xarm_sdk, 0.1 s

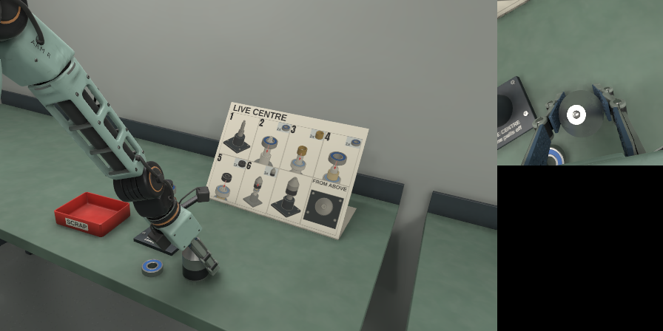R 545 31 25, 49 -16 -86, -30 -96 1, 54. Base. Camera -59 -362 582, 82 40 -41, 46 -89 5
arm.set_servo_cartesian([545.5, 30.7, 25.1, 179.5, -30.7, -16.9])
arm.set_gripper_position(333)
base.move(0.0, 0.0, 0.0)

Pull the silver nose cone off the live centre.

arm.set_servo_cartesian([544.5, 30.8, 27.1, 179.6, -30.5, -16.9])
arm.set_gripper_position(235)
base.move(0.0, -0.2, 0.0)
